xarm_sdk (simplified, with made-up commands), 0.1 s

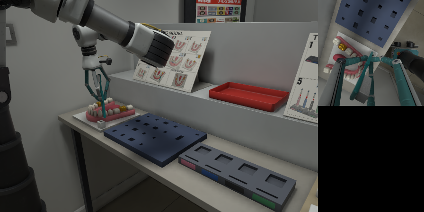R 388 -139 134, 11 -5 -99, -89 45 -12, 5, tips 0 -16 201, 5 2 198, -4 3 198. Base. Camera -445 -721 466, 88 32 -36, 33 -94 -3
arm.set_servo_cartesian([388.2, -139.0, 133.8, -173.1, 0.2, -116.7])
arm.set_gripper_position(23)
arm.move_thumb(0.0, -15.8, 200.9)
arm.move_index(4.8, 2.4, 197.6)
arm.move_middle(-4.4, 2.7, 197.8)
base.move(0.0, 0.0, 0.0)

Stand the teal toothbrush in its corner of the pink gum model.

arm.set_servo_cartesian([387.1, -120.3, 121.2, -172.8, 0.2, -117.1])
arm.set_gripper_position(0)
arm.move_thumb(0.0, -6.7, 198.4)
arm.move_index(-2.2, -3.2, 193.9)
arm.move_middle(2.3, -3.2, 194.4)
base.move(0.0, 0.1, 0.0)
